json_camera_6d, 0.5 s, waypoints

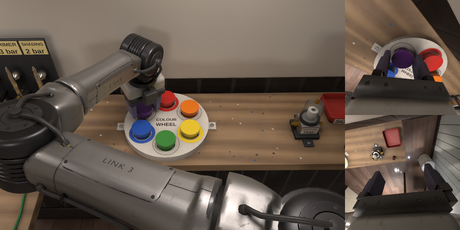R 500 -195 601, 1 66 75, 100 -4 2, 94. L -75 -24 815, -5 61 79, 86 -37 34, 54. Base. Camera 637, -1 -66 -75
{"right": {"position": [0.500, -0.195, 0.601], "rotation": [-0.041, -0.746, 0.664, 0.999, -0.040, 0.017], "gripper": 0.094}, "left": {"position": [-0.075, -0.024, 0.815], "rotation": [-0.501, -0.700, 0.508, 0.864, -0.373, 0.338], "gripper": 0.054}, "base": [0.000, 0.000, 0.000]}

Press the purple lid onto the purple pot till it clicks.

{"right": {"position": [0.499, -0.194, 0.602], "rotation": [-0.041, -0.746, 0.664, 0.999, -0.040, 0.017], "gripper": 0.094}, "left": {"position": [-0.075, -0.036, 0.802], "rotation": [-0.503, -0.642, 0.579, 0.864, -0.382, 0.327], "gripper": 0.034}, "base": [0.000, 0.000, 0.000]}
